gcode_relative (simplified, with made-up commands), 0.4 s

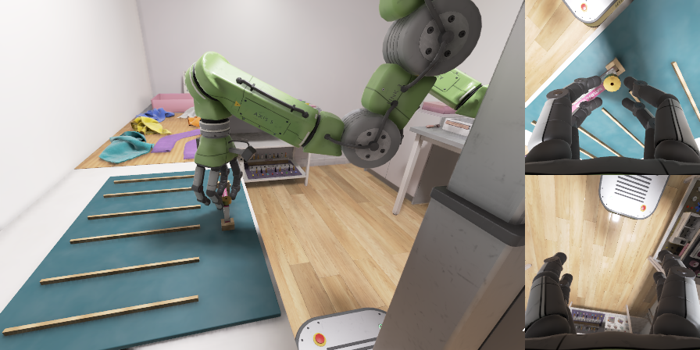R 332 -71 136, 0 0 -100, -28 96 0, 126, tips 18 -74 147, 18 74 147, -18 74 147, -18 -74 147. L 161 451 83, 0 0 -100, -78 63 0, 31, tips 19 23 146, 18 -24 147, -18 -23 147, -18 23 147. Base. Camera -317 451 370, 88 -18 -44, -19 -98 2

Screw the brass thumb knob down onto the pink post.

T2 G91 G1 X-13.1 Y3.2 Z0.4 A0.0 B0.0 C46.1 S31.2
